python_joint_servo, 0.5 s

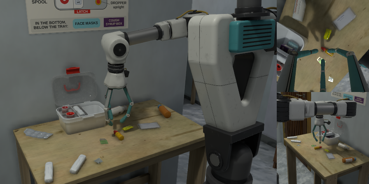R joints 94 14 -99 93 -96 80 80, 486 85 67, 5 0 -100, -100 0 -5, 40, tips 0 -26 200, 23 13 199, -23 13 199. Torso joints 251. Base. Camera -397 578 558, 78 -53 -35, -55 -83 3
arm.servo_j([1.647, 0.242, -1.728, 1.623, -1.684, 1.399, 1.395])
arm.gripper.move(0.040)
arm.move_thumb(0.000, -0.026, 0.200)
arm.move_index(0.023, 0.013, 0.199)
arm.move_middle(-0.023, 0.013, 0.199)
torso.move(0.251)
base.move(0.000, 0.000, 0.000)

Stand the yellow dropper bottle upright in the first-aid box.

arm.servo_j([1.638, 0.249, -1.727, 1.605, -1.678, 1.402, 1.450])
arm.move_index(0.023, 0.013, 0.200)
